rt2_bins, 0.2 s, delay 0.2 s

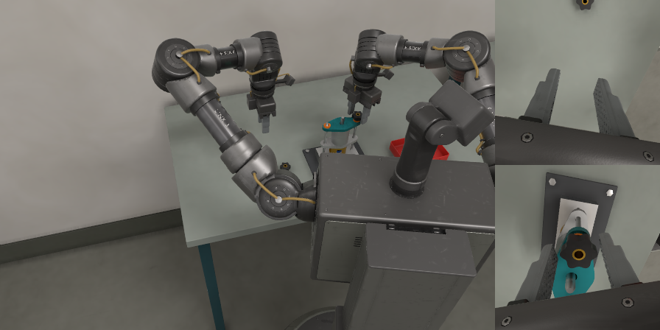R 530 50 194, 0 0 -100, -73 -69 0, 46. L 423 335 233, 0 0 -100, -94 -35 0, 38. Base. Camera -578 223 1172, 66 11 -74, 12 -99 -4

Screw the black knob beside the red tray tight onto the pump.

0 128 128 128 128 128 42 149 128 128 128 128 128 128 168 128 128 128
